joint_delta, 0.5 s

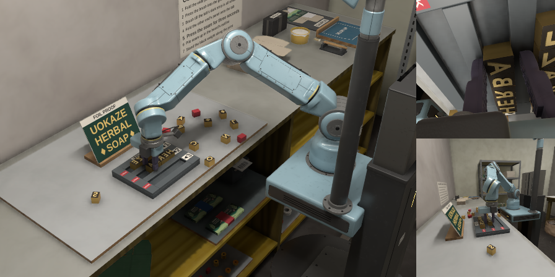R joints -26 52 43 82 -58 72 -33, 442 459 54, 0 0 -100, 100 0 0, 32. Torso joints 439. Camera -496 1366 1064, 51 -64 -57, -78 -62 0

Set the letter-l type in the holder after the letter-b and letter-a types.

R550443512581527472530505
